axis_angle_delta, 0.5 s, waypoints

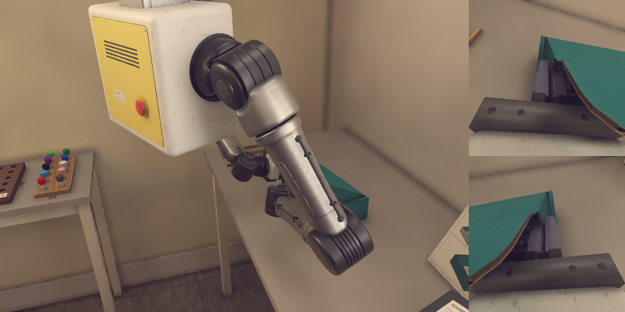R 404 -150 904, 94 -26 -24, -27 -96 0, 2. L 464 66 906, 94 -26 -24, -27 -96 0, 2. Base. Camera -431 -817 1565, 54 72 -44, 78 -62 -6

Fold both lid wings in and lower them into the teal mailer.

right position: 0.1 0.0 0.1; rotation: 0.00 0.00 -1.00 0.5; gripper: 1.7
left position: 0.1 0.0 -0.2; rotation: 0.63 0.77 -0.15 0.3; gripper: 0.0
base: 0.0 0.0 0.0
